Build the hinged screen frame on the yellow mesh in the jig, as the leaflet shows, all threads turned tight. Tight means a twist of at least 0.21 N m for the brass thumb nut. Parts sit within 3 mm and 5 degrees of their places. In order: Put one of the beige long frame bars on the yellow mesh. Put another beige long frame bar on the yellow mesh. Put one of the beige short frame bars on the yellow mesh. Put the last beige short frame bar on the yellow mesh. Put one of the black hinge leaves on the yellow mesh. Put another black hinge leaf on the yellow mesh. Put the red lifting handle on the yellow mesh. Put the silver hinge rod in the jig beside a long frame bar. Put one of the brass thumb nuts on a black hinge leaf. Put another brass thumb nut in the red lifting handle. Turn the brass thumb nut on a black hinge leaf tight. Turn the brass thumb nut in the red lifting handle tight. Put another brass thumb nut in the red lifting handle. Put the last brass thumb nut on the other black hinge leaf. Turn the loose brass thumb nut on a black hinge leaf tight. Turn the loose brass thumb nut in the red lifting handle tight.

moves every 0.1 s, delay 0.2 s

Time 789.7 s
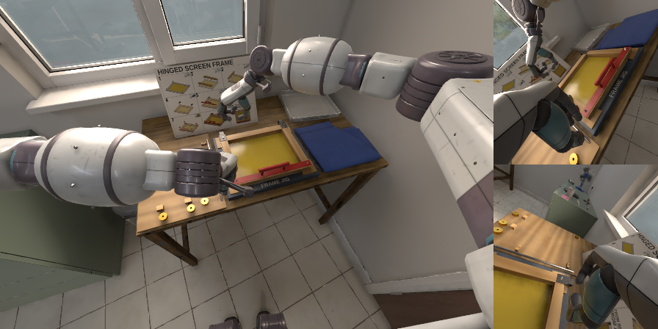C554 R485625401500600500400500497010t524536634i526578635m508554593e599550334 L482627321490600498479496402021t521463654i534421654m510421655e368562293 E492554

R450527502500489500500t500504501m500500501e443520509 L489545493498514502500
R455528503500490501500t500505500e445520505 L496539498499511501500
R462530503501491501500t500503498i500496498m500500499 L499531499499507500500
R472529501501493500500t500508496i501491496m500499496 L499519502499504500500
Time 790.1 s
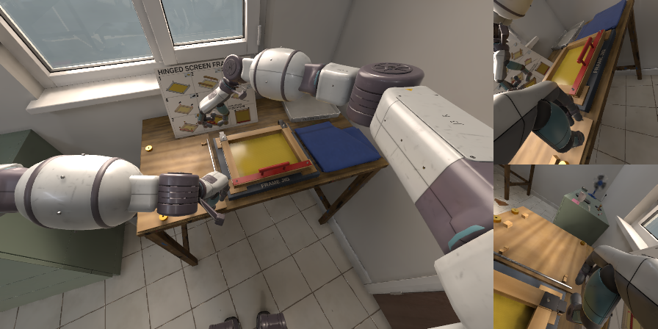C554 R464635402500600500402500481009t524537634i527577635m508555593e575558340 L474645316486599497458492410021t521463654i534422654m510421655e357564280 E492554

R484527499501495500500t500499500i500501500m500500501 L499508504
R494519500501497500500t499499502m500500501 L497503506
R499510501t500497502 L497503508
L496503510i500496502
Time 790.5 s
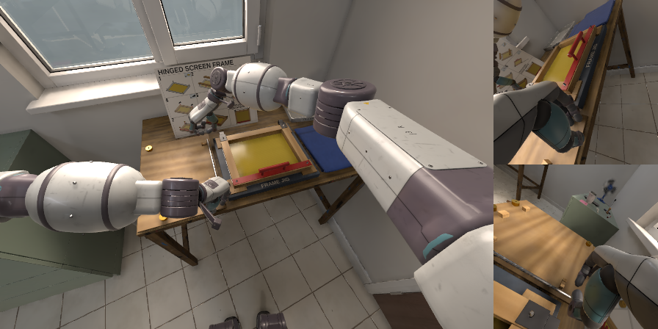C554 R454647402500600500404500472003t524541632i527574634m508554592e557567340 L474651317486599497453491412020t521463654i533424654m510421655e357567279 E492554

L496502510
L496502509i501493503
L497502508i501492502e501496503
L498502507i501491502
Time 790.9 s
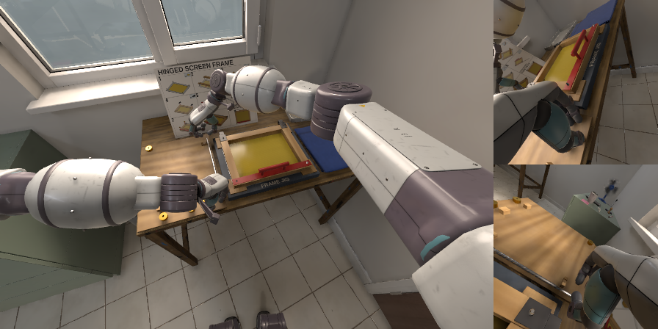C554 R453648402500600500404500471006t524539633i526577635m508554593e556568339 L473651320487599497453491412018t521463654i533426654m510421655e357566278 E492554

L499501503i501490502
L500494500500500501500
L500482500500501501500i501491502
L499474506501505500500
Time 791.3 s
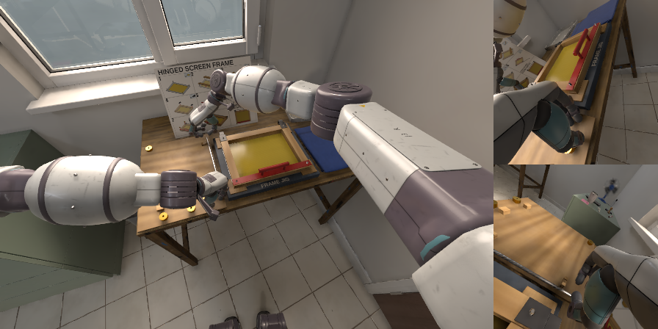C554 R453649402500600500404500471006t524539633i526577635m508554593e556568339 L472651322486599497453491412022t521462654i534420655m510421655e356565279 E492554

L496472517502512499500i500503499e492472498
L494479528502517499500i500505499
L491486536502518499500i499505499
L490493539502518499500
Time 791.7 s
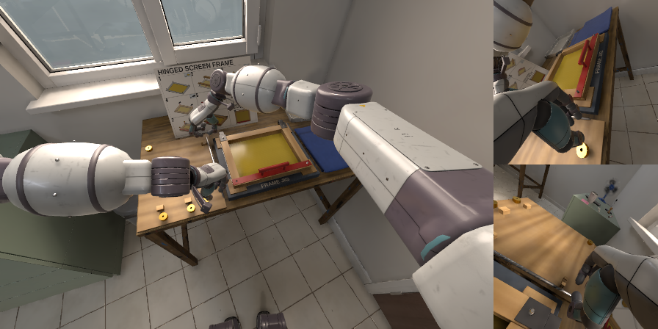C554 R453648402500600501404500471006t524539633i526577635m508554593e556568339 L471640328486599502440493420022t521462654i534419655m510421655e354555278 E492554

L490497541502518499500i500501500e500477505
L491498541502518499500
L491499541502518498500
L490500540502518498500
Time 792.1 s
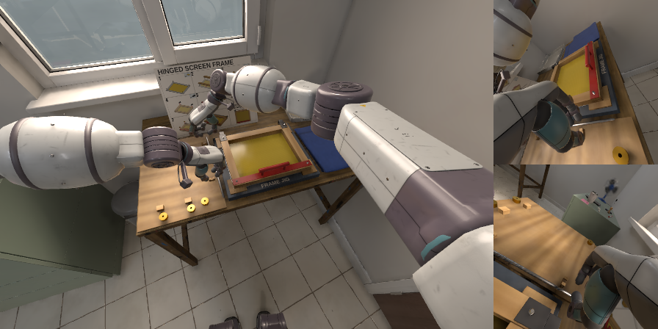C554 R453648402500600501404500471006t524539633i526577635m508554593e556568339 L467638345488599507421495439021t521462654i534421655m510421655e354546280 E492554

L489501540503518499500
L491503535503515499500e512486515
L494507525502511500500
L497507515501507500500
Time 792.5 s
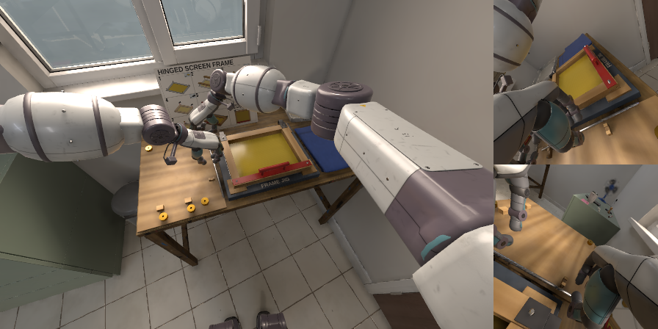C554 R453648402500600501404500471006t524539633i526577635m508554593e556568339 L464639359492599512409498458021t521462654i534422655m510421655e357540285 E492554

hold
L499500501
hold
hold
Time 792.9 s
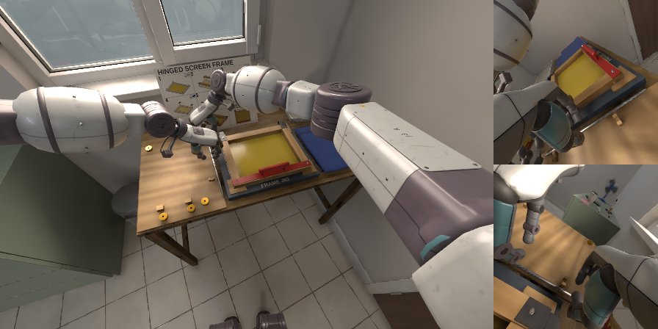C554 R453649402500600500404500471006t524539633i526577635m508554593e556568339 L463641365494599513406499466021t521462654i534422655m510421655e360539288 E492554

R500510498500498500500
R501519497500497500500
R500522497
R500516500e494506499
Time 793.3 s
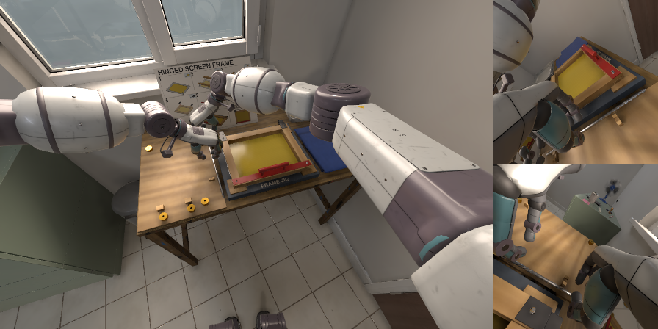C554 R453651402500600500405500469006t524539633i526577635m508554593e555569339 L463641365494599514406499466021t521463654i534422655m510421655e359539288 E492554

R500508500 L500500500
R500502500
hold
hold
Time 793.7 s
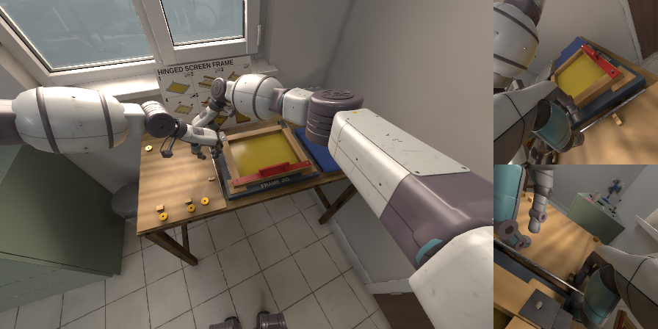C554 R454656401500600500405500469006t524539633i527577635m508554593e553572338 L463641365494599514406499466021t521463654i534422655m510421655e360539288 E492554

hold
R500501500
R500502500i500500501
hold
Rt500504500i500499501
Rt500506500i500496500
Rt500505500
Rt500503500i501496500
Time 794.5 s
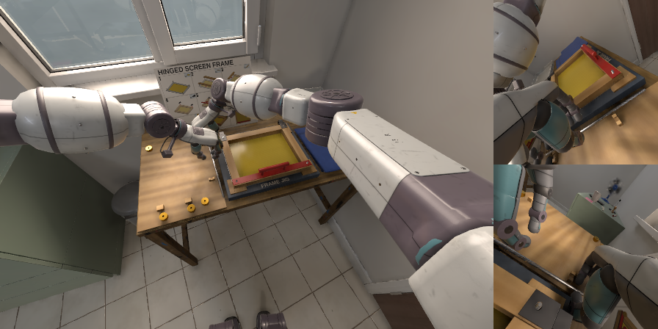C554 R453656401499600500405500469004t524541633i527576635m508554592e553572338 L463641365494599514406499466021t521463654i534422655m510421655e359539288 E492554

R501502500t500498500i501496501
Rt500497500i500496501
Ri500496501
Ri500496501
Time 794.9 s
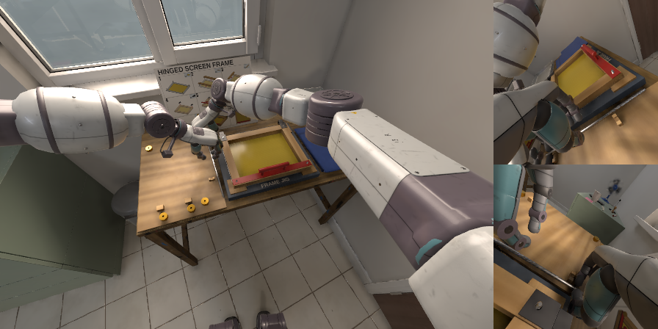C554 R453657401499600500405500469000t524543633i528571635m508554592e553572338 L463641365494599514406499466021t521462654i534422655m510421655e359539288 E492554

Rt500501500i500499500
Rt500505499i500498499m500500499
Rt501509497i501495497m500500496
R501501500t501509497i501494497
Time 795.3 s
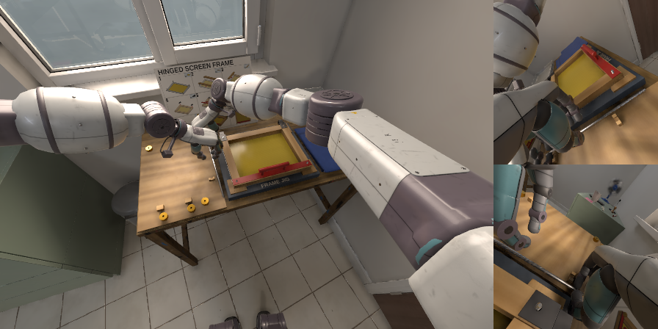C554 R453657401500600500405500469000t524542633i528567635m508554592e553572338 L463641365494599514406499466021t521463654i534422655m510421655e359539288 E492554

Rt501506498m500500496
Rt500507498i501493497m500500496
R500502500t501507497m500500496
Rt501508497i502492496m500500496
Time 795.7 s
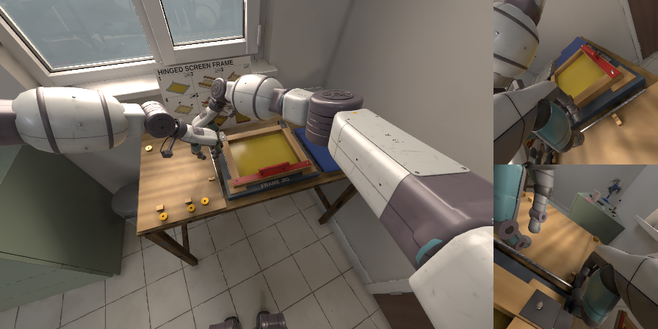C554 R453657401500600500405500469000t524545633i528567635m509554588e553572338 L463641365494599514406499466021t521463654i534422655m510421655e359539288 E492554

Rm500500496
hold
Rm500500496
R500500500
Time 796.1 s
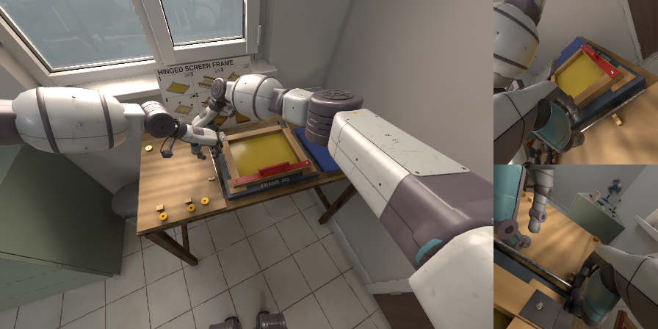C554 R453656401499600500405500469000t525546633i528567635m509555583e553572338 L463641365494599514406499466021t521463654i534422655m510421655e359539288 E492554

R500497500
R500494500i501491495m500501499
R500490500
R500487500
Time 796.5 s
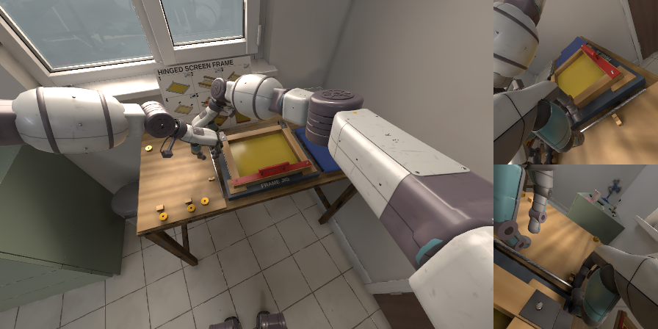C554 R453656401500600500405500469000t525546633i529567635m509555579e553572338 L463641365494599513406499466021t521462654i534422655m510421655e359539288 E492554

R501486500501499501500
R501487500502499501500
R501487499502499501500
R499487499502499501500
